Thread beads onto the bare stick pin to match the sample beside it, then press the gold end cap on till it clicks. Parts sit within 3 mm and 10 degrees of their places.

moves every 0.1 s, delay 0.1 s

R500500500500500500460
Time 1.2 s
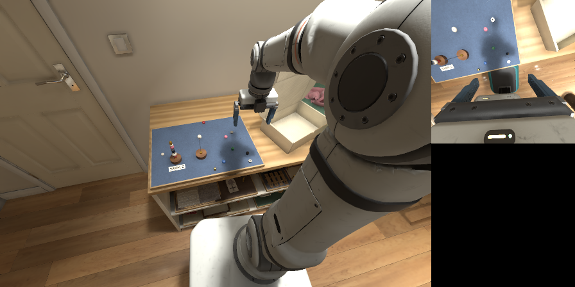C550 R534601361501600500600499509110e536508274

R497502503500500500460
R493506508499501500460
R488510515497503500460
R483514522495505500460
R477518528494506500460
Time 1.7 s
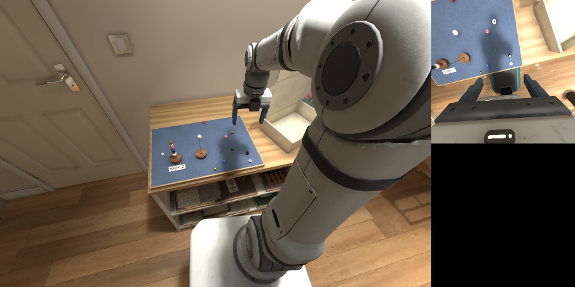C550 R530604365501600497600499506086e535509279

R473522532492508500460
R472523534491509501461
R472523535492509501500
R472523534492508501500
R472524533491508501500
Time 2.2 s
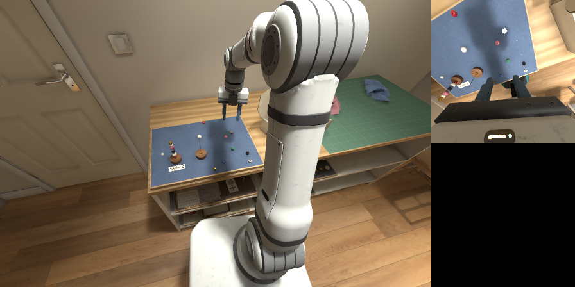C550 R514618385499598480599499489037e529519313

R472524534491509502500
R472524534492509503500
R472524534492509503500
R472525534492509503500
R472525534492509503500
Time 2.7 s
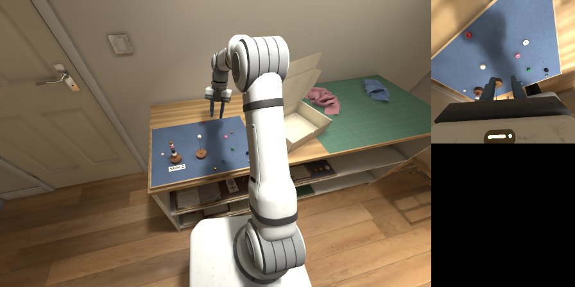C550 R499631403490593465596500473034e522539339

R473525534492509503500
R475525531493508503500
R478523527494507503500
R482519521496505503500
R487516516498503502500
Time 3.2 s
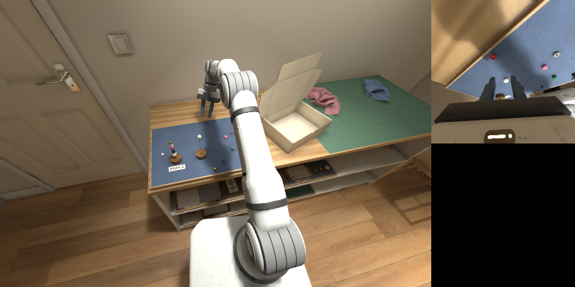C550 R487643418482588456592499460034e517562355

R492512510499502501500
R496507505
R498503502
hold
R500501500
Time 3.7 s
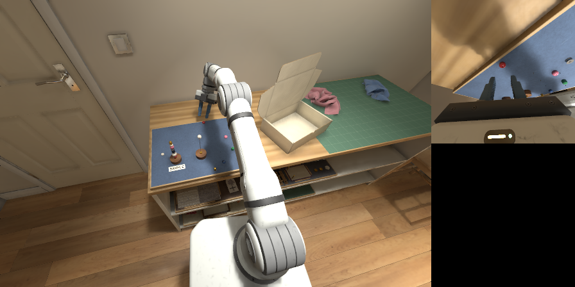C550 R484648422479587455591500458034e515573360

hold
hold
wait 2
R500507498
R500514498
R499518498
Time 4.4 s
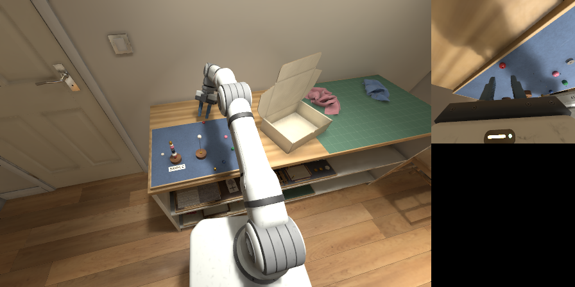C550 R484650421479587455591500458034e515574360

R499517499
R500514499
R500511500
R500508500
R500505500
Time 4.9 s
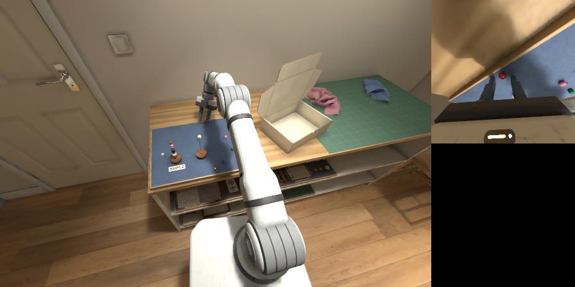C550 R483658421479587455591500458034e515577361

hold
R500500500500500500476
hold
hold
hold
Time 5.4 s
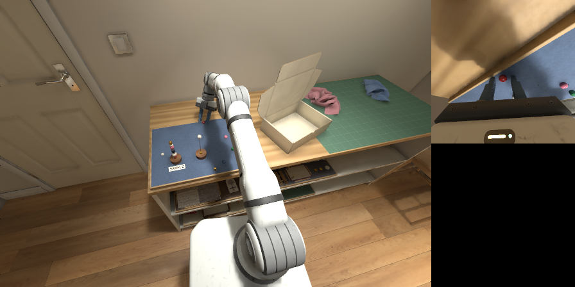C550 R483659421479587455591500458028e515577361

hold
hold
hold
hold
R500496499
R500490499
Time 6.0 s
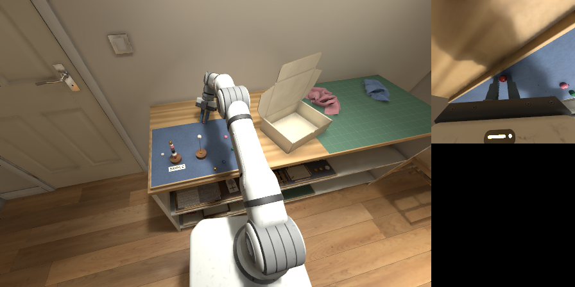C550 R483659421479587455591500458017e515577361

R500482496
R501477490
R501474479
R501472468
R500471460
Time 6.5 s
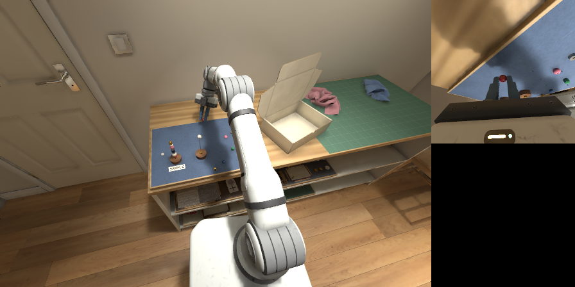C550 R484648414479587455591500458017e515566357

R501471457
R501472456499499500500
R501472456499497500500
R501474456499496500500
R501475456499496500500
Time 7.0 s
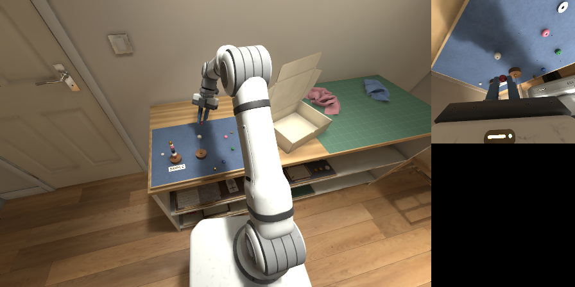C550 R484631389480587454592500461017e518537336

R501479459500496500500
R501484463500496500500
R501489470
R501494478499498500500
R500497486
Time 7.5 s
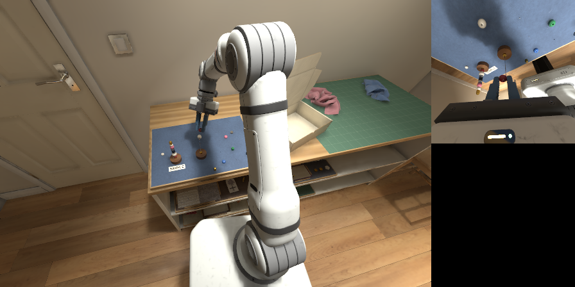C550 R485624372482587453594500465017e519526323

R500499492
hold
R500500499
hold
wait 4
R499500496
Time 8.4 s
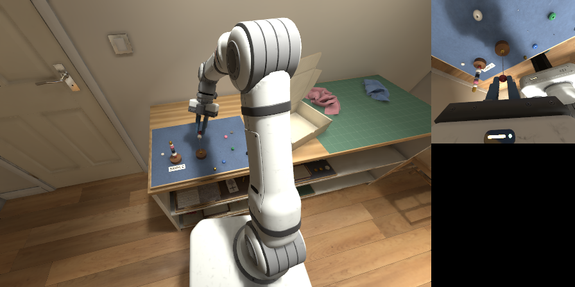C550 R485623368483586453594500466017e519524320

R498501491
R497501491
R498501493
R499503496
R500504498
